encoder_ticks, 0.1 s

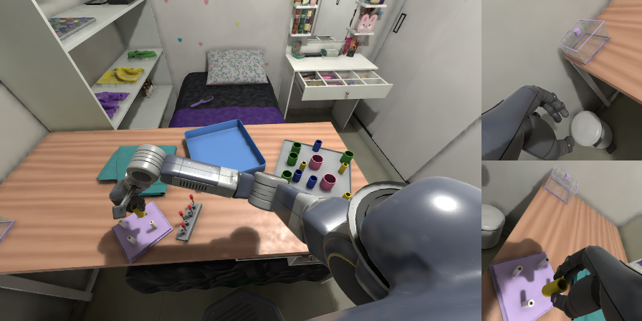R joints -2 52 -55 79 40 -73 5, 487 132 137, -1 -1 -100, 56 83 -2, 14, tips 14 32 124, 24 62 125, 6 59 125, -10 43 56, -22 42 51. L joints 86 26 -44 118 10 -100 18, 342 496 165, 0 0 -100, -61 -80 0, 29, tips 14 -25 124, 24 -69 125, 6 -69 125, -10 -40 66, -21 -39 60. Torso joints 656. Base. Head -26 49. Camera 104 -33 665, 59 -29 -75, -44 -90 0
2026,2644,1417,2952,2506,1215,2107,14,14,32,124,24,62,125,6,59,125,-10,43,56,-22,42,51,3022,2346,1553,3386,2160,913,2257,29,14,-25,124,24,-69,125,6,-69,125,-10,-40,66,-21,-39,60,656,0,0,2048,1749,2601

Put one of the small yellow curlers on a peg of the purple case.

1932,2706,1433,2808,2567,1278,2034,0,15,42,122,23,56,123,6,56,123,-11,43,56,-21,41,51,3022,2347,1554,3386,2162,911,2258,29,14,-25,124,24,-69,125,6,-69,125,-10,-40,66,-21,-39,60,656,0,0,2048,1750,2601
